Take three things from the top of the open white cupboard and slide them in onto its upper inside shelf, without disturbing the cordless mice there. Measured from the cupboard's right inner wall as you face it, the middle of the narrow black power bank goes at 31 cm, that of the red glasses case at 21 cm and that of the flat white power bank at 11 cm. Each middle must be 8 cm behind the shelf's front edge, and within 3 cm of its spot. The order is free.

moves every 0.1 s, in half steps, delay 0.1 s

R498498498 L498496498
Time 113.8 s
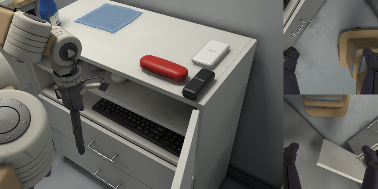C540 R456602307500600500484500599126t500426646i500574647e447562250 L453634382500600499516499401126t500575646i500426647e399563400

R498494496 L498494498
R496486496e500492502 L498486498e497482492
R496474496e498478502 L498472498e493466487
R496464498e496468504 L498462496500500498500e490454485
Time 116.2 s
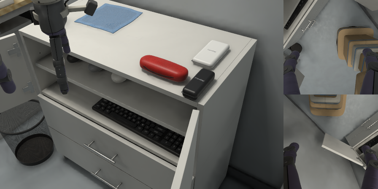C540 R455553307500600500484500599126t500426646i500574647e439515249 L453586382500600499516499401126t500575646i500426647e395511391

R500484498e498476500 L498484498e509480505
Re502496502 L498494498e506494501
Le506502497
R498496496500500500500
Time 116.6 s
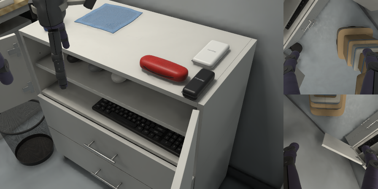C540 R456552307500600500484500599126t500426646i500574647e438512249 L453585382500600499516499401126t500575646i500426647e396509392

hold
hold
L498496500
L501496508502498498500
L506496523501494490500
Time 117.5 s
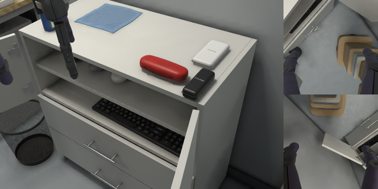C540 R456552307500600500484500599126t500426646i500574647e438512249 L457585394515599501526497404126t500575646i500426647e388514400

L522516604504470457500e441560558
L525526610504468455500e444576564
L527538608504466455500
L532552597502466456500
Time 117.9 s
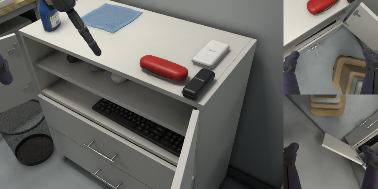C540 R456552307500600500484500599126t500426646i500574647e438512249 L462590416543590508544488411126t500575646i500426647e376530413

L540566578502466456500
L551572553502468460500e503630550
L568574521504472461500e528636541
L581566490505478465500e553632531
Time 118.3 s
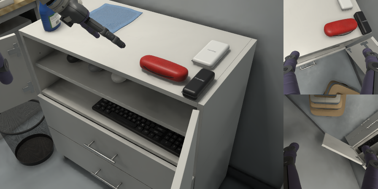C540 R456552307500600500484500599126t500426646i500574647e438512249 L473604432564574521558472423126t500575646i500426647e376557424

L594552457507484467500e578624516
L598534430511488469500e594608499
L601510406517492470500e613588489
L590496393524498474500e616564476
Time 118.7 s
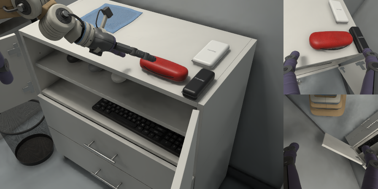C540 R456552307500600500484500599126t500426646i500574647e438512249 L493614423576557532559463428126t500575646i500426647e395579425

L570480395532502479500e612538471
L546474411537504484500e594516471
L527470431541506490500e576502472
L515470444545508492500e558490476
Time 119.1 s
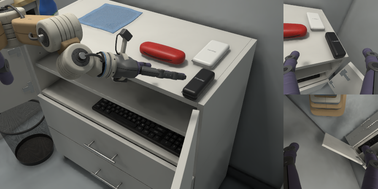C540 R456552307500600500484500599126t500426646i500574647e438512249 L507611404583538542553474419126t500575646i500426647e415584419

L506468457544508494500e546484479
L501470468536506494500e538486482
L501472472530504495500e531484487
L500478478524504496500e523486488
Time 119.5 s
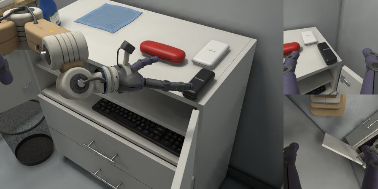C540 R456552307500600500484500599126t500426646i500574647e438512249 L509605396586521546547497412126t500575646i500426647e423581416

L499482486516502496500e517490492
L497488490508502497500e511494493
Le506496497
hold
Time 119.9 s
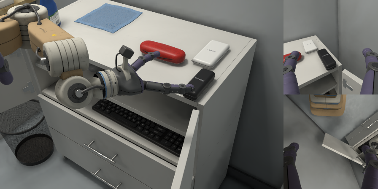C540 R456552307500600500484500599126t500426646i500574647e438512249 L510603394588515546546505411126t500575646i500426647e425580415

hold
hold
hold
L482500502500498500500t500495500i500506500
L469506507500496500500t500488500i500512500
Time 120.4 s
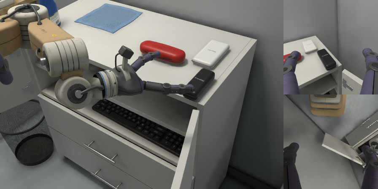C540 R456552307500600500484500599126t500426646i500574647e438512249 L510603394587515546546505411126t500574646i500426647e424581415

L467510509500492500500t500488500i500512500
L473514511498486500500t500490500i500511500
L487516511494480503500t500493500i500511500
L503518510490476505500t500495500i500511500
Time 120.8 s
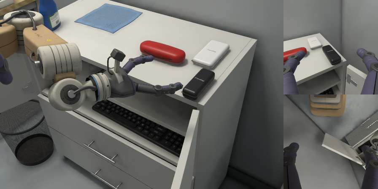C540 R456552307500600500484500599126t500426646i500574647e438512249 L504607397583516553553503415102t500560646i500441647e419589416

L519520508488472505500t500495500i500511500
L533520507489470507500t500494500i500504500
L545518508489470509500t500493500i500504500
L551518509489472507500t500499500i500501500
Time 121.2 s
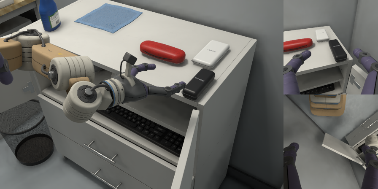C540 R456552307500600500484500599126t500426646i500574647e438512249 L509612400569526567570500428085t500553646i500451647e426599408

L555516509489472507500t500496500i500515499
L553514509493476507500t500499500i500501500
L543510508494482505500t500496500
L535506509496486502500
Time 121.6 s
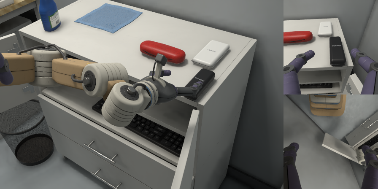C540 R456552307500600500484500599126t500426646i500574647e438512249 L520617403553535577582500443075t500549646i500458647e437600397

L525502508498492502500
L517498504500496502500
L506496501500498500500
hold
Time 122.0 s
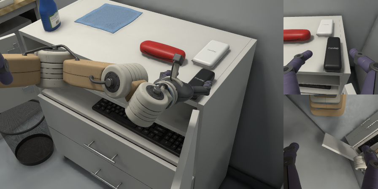C540 R456552307500600500484500599126t500426646i500574647e438512249 L525618405548537580586501448077t500547647i500454647e441597394

hold
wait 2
L498494496
hold
hold
